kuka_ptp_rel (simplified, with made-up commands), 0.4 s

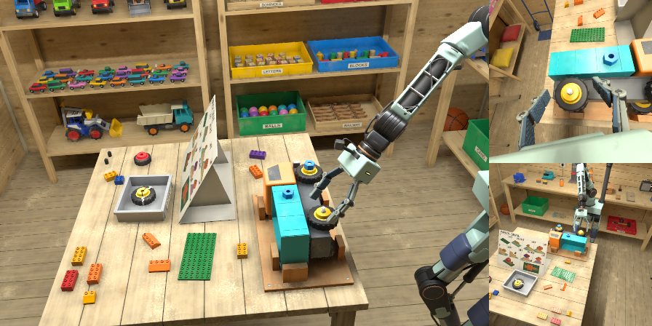R joints 43 26 52 121 -63 8 -138, 597 63 194, 60 21 -77, 30 -95 -2, 100. Torso joints 374. Base. Camera 776 1010 1015, 3 -82 -57, -100 0 -5

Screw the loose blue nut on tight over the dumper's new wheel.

PTP_REL {A1 3.23, A2 2.17, A3 8.93, A4 -8.68, A5 12.17, A6 17.49, A7 -0.60}
GRIP(94.5)
